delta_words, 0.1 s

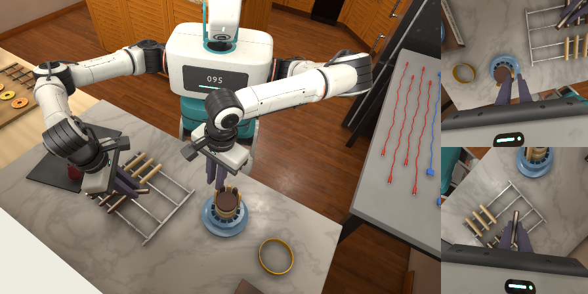R -209 638 356, 27 96 10, 7 9 -99, 14. L 15 589 362, -3 100 0, -78 -2 62, 17. Base. Camera 1618, 4 77 63, 100 -5 0

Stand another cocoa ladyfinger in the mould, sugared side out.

R right 13 up 8 away 7 tipaway 6 cw 24 tipright 2 close 4 L left 10 up 18 away 7 tipaway 1 ccw 4 tipleft 4 B500500500
